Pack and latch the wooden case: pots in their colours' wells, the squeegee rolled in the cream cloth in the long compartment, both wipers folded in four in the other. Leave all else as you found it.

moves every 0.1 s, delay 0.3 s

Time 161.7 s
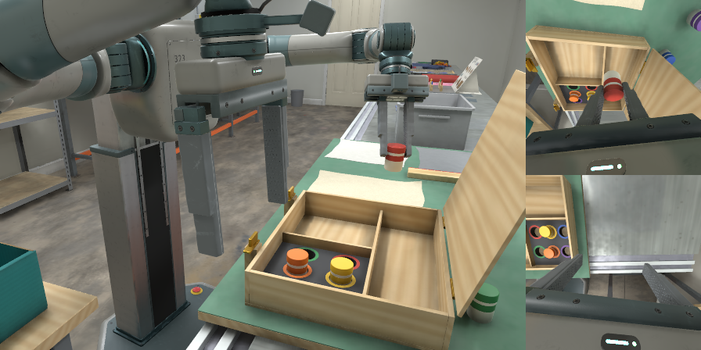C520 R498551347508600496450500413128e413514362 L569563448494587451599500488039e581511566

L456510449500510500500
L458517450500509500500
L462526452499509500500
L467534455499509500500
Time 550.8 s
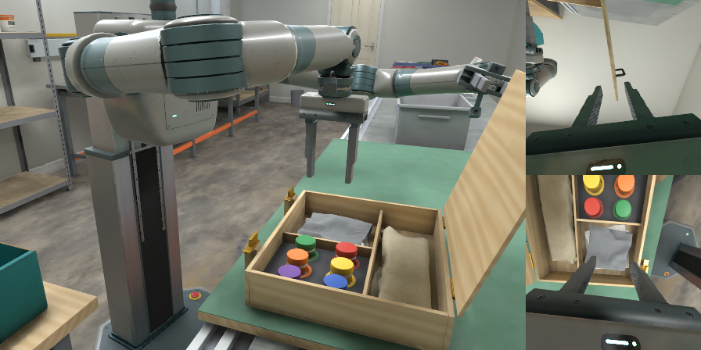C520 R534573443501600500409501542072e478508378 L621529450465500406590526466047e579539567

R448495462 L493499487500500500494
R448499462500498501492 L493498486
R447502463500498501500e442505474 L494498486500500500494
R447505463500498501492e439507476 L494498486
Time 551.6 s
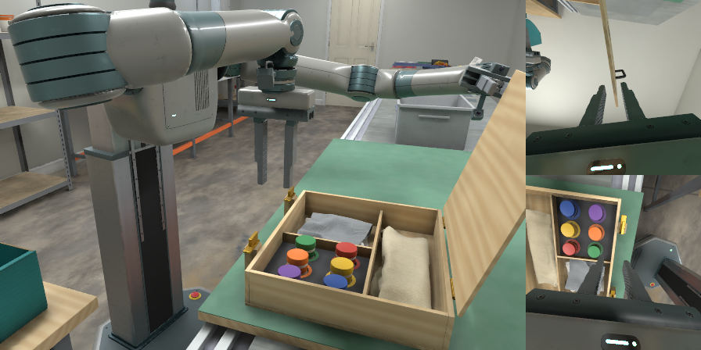C520 R503570419500600500407500537040e443508360 L619529443465500406590526466028e579539562

R473506483 L497500494
R484504490
L498500499500499500497
R496500499500500500500 L498499500
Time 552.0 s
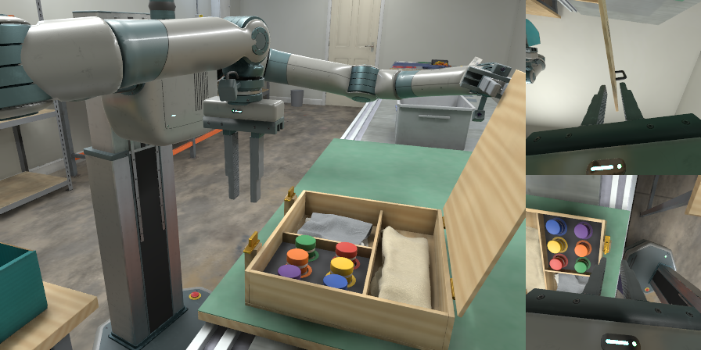C520 R492573411500600500406500535030e428511356 L618529439465500406590526466028e579539560

hold
hold
hold
hold
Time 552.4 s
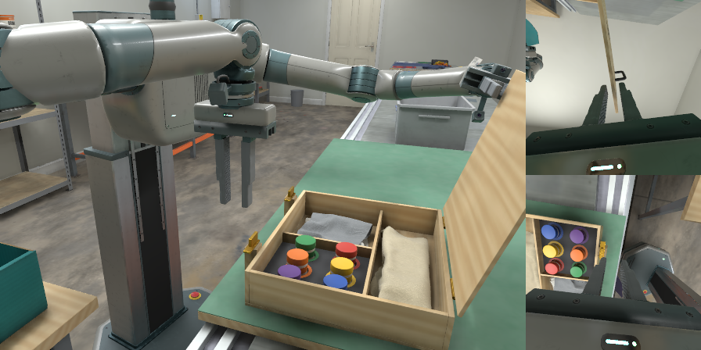C520 R490573410500600500406500535030e425512355 L618529439465500406590526467025e579539560

hold
hold
hold
R500499501 L500499502
R500499502
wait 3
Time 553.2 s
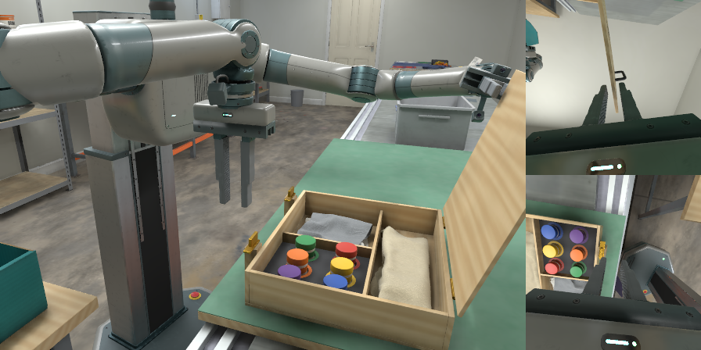C520 R490573410500600500406500535030e425512355 L618529439465500406591526467025e579539560

hold
L498498501500500500497
hold
L499499501500500500497
L499499501500500500497
L499499501500500500497
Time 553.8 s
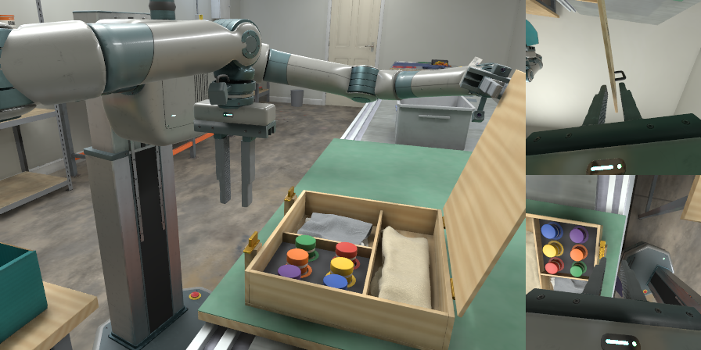C520 R490573410500600500406500535030e425511355 L618529439465500406590526467022e579539560

L499499501500500500497
L499499501500500500497
hold
hold
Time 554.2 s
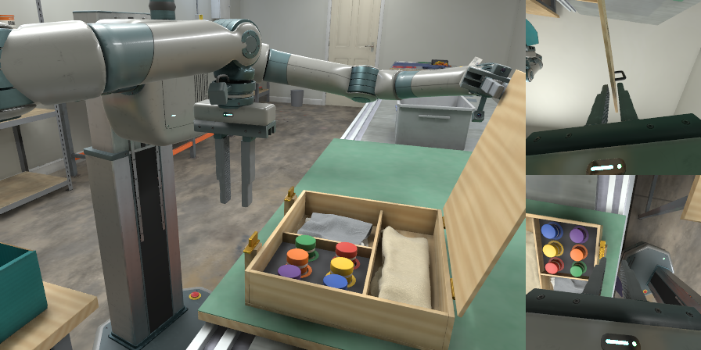C520 R490573410500600500406500535030e425511355 L618529439465500406590526467016e579539560

L498499501500500500497
hold
L499499501500500500497
L499499501
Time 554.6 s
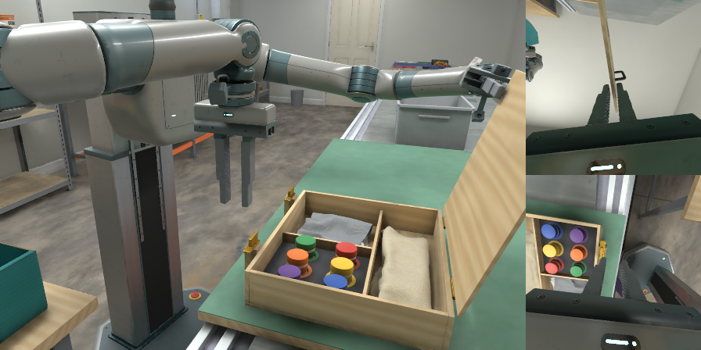C520 R490573410500600500406500535030e425511355 L618529439465500406590527467012e579539560

L499499501500500499497
hold
L498498501500500500500
hold
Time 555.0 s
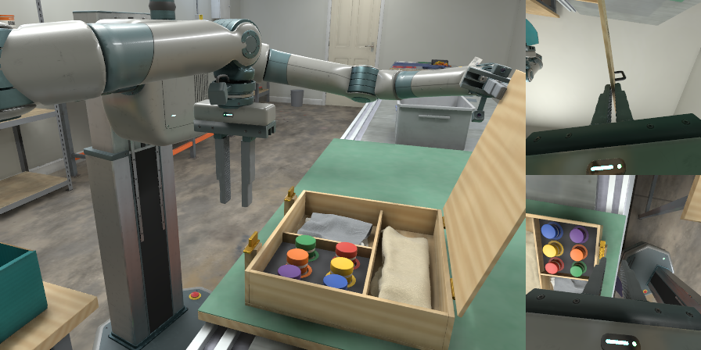C520 R490573410500600500406500535030e425511355 L618529439465500406590526466006e579539560

hold
L499498501500500500507
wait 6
L496497502500500499500
L493497503499500498500
L487495505498500496500
L483494507497500494500
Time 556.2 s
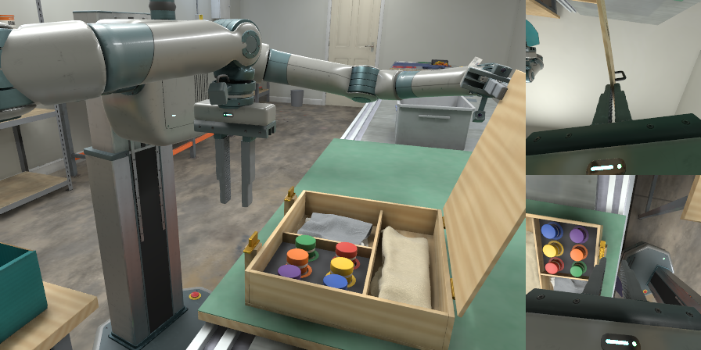C520 R490573410500600500406500535030e425511355 L618529439465500406590526466006e579539560

L477494510496500491500
L471494512495500489500
L466494514495500487500
L462495515494500485500
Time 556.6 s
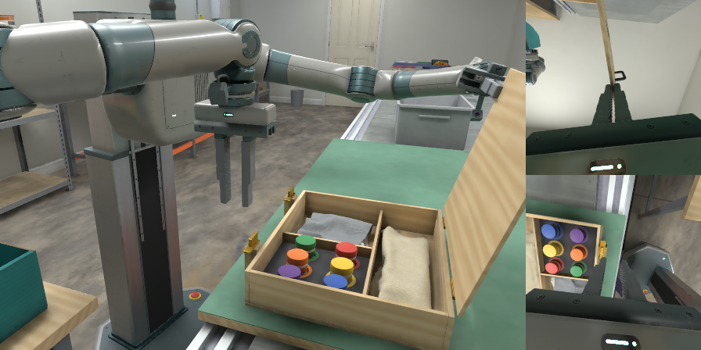C520 R490573410500600500406500535030e425511355 L615528440465500406592521466006e579540565

L459497516494500484500
L457499517493500483500
L456502518493500483500
L456504518493501483500e492512530
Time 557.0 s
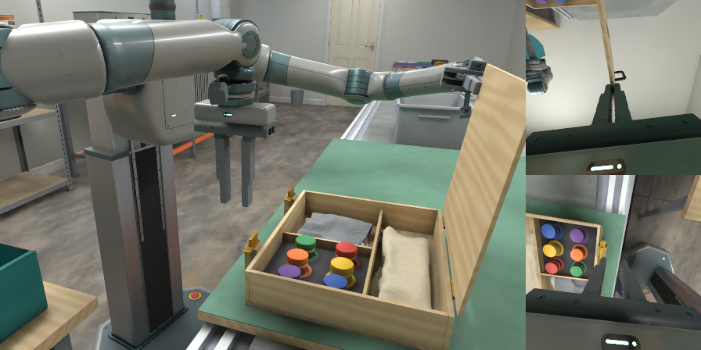C520 R490573410500600500406500535030e425512355 L605527444465500406594505465006e577544575

L456507517493501483500
L456509517493500483500
L457512517493500483500
L458514517494500483500
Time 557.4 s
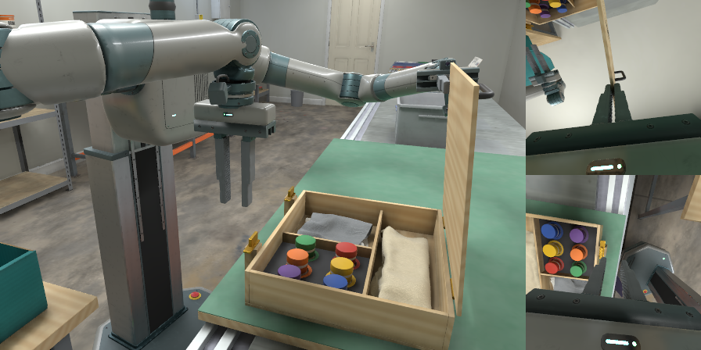C520 R490573410500600500406500535030e425512355 L592527449465500406593485466006e575548586

L459517516494500483500
L459519516494500482500
L460521516493500482500
L463522514494500483500
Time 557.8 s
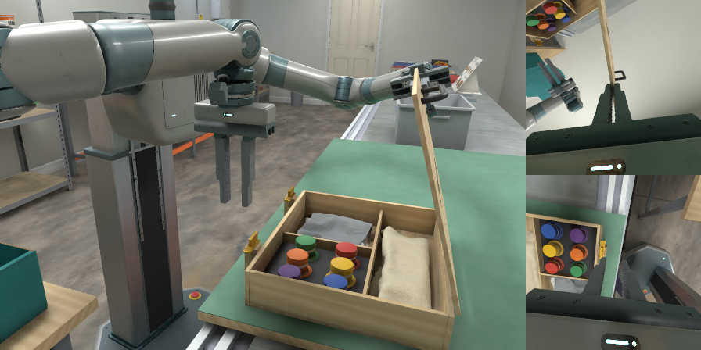C520 R490573410500600500406500535030e425512355 L579531454465500406588464467006e571552595

L473517511495500488500
hold
hold
hold
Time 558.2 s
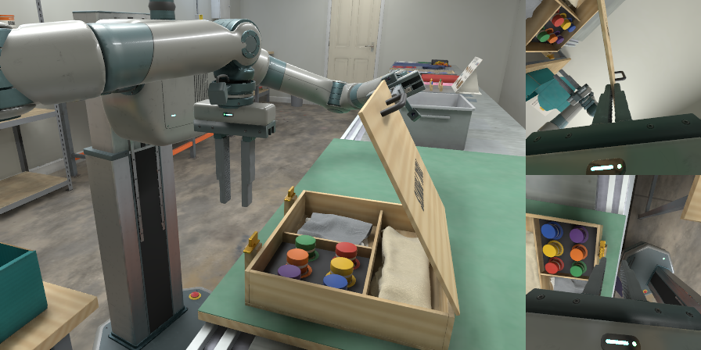C520 R490573410500600500406500535030e425512355 L567537458465500406579446471006e567557601

hold
hold
L498501501499500500510
L495503502499500497515
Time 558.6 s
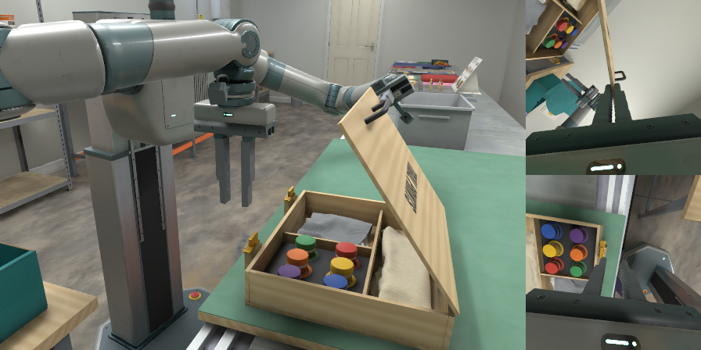C520 R490573410500600500406500535030e425512355 L564539459465500406576442472006e566558602

L490507504498501494500
L485510506498502491507
L481514507498503488500e496505505
L479517508498504486505e496504505
L478519508500506485500
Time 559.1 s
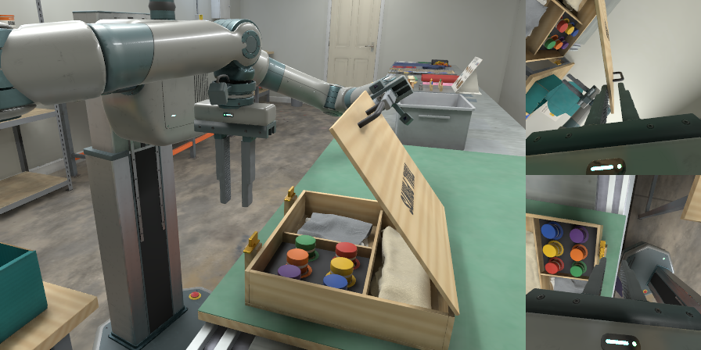C520 R490573410500600500406500535030e425512355 L563541460465500406574439472028e565560603

L478521508502507484500
L477524508504509482500
L476527508506511481500
L475530508508511480500
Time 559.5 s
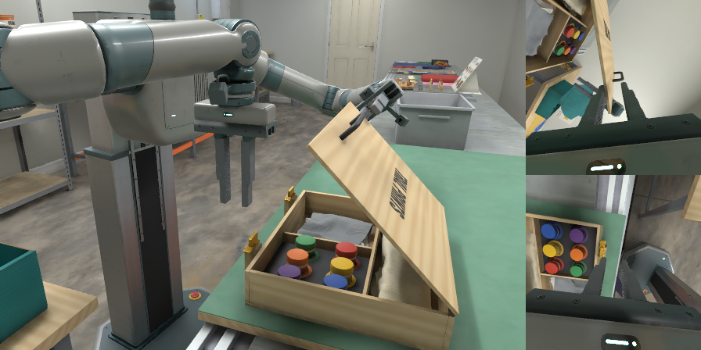C520 R490573410500600500406500535030e425512355 L557546462461505408563429470033e564560605

L476531508509511479503
L477534508510511479500
L479534508510510479500
L481536508511509479500
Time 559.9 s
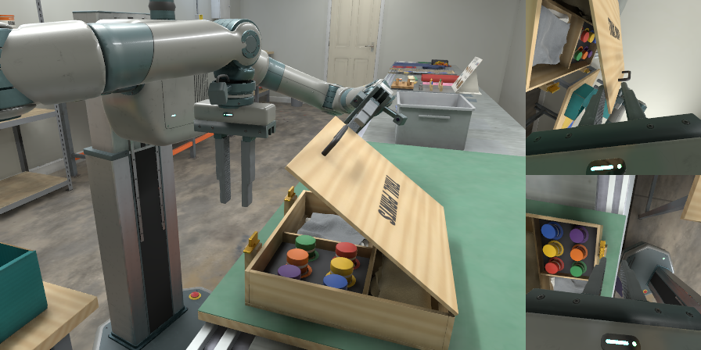C520 R490573410500600500406500535030e425512355 L549555464454519413544420459034e565557604

L483536507511508479500
L485536507511507479500
L487535506510506480500e509487488
L489533505508505481500
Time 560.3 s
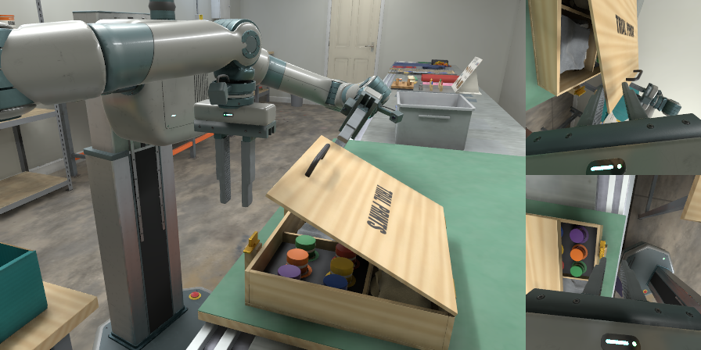C520 R490573410500600500406500535030e425512355 L543566466452539422521418446037e568553602

L491531505506504483500
L493527504503502485500
L494525503502501488500
L495520502500501490500
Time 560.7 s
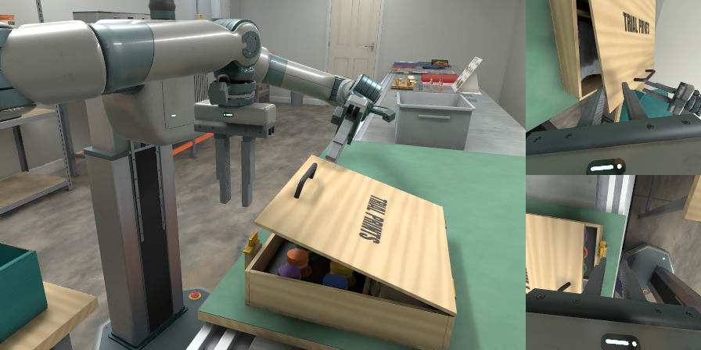C520 R490573410500600500406500535030e425512355 L539577468457557430500422437037e570550599

L496516502499500493500
L497510501
L498504501499500498500
L498501500
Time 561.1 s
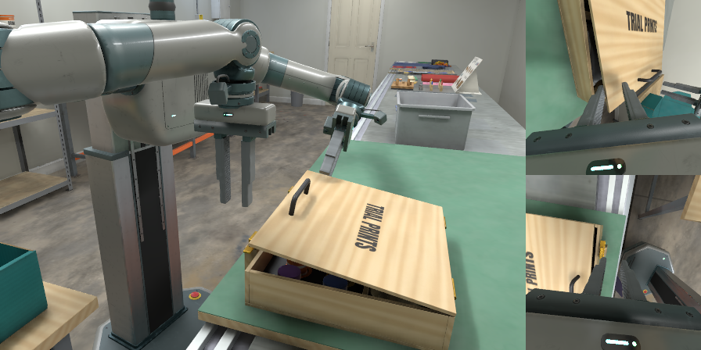C520 R490573410500600500406500535030e425512355 L538585468464564432488424436037e570551599

hold
hold
hold
L498501500500500498500
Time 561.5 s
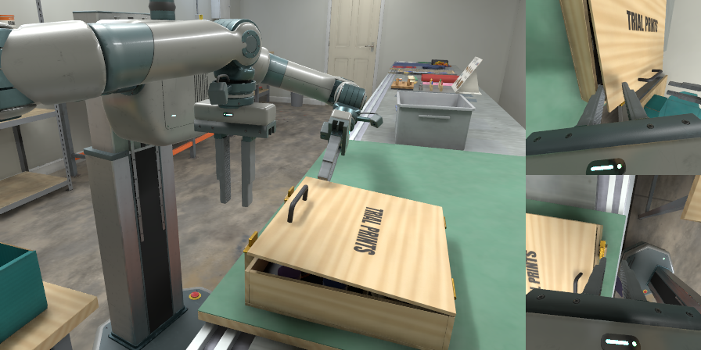C520 R490573410500600500406500535030e425512355 L537587469466564431486424436037e569552599

L498503500500500497500
L498505500500500496500
L498506501500500496500
L499505502499500496500
L499504504498500496500
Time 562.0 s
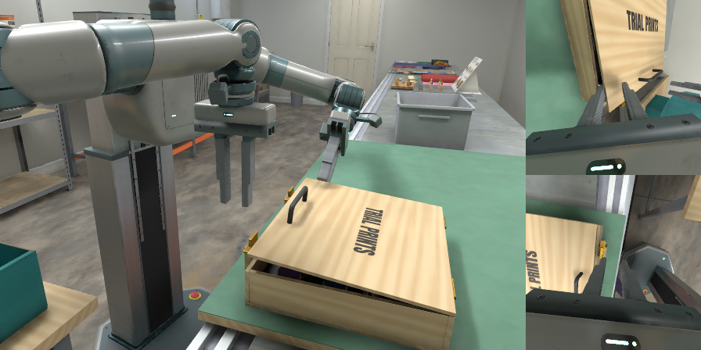C520 R490573410500600500406500535030e425512355 L537588469468565431484425436037e569552599

L500504505498500496500
L500505506499500496500
L501506507
L501506507
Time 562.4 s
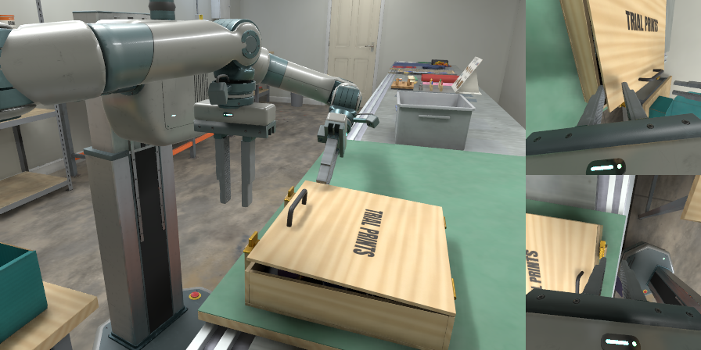C520 R490573410500600500406500535030e425512355 L537589469471565430481424438036e569553600

L502501507
R499499500 L502497507
L502492509
L501490510
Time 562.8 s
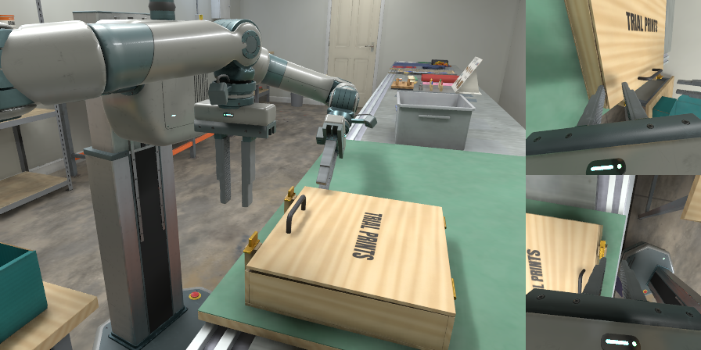C520 R490573410500600500406500535030e425512355 L538591471472566430479425438037e568553602

L501491508
hold
hold
hold
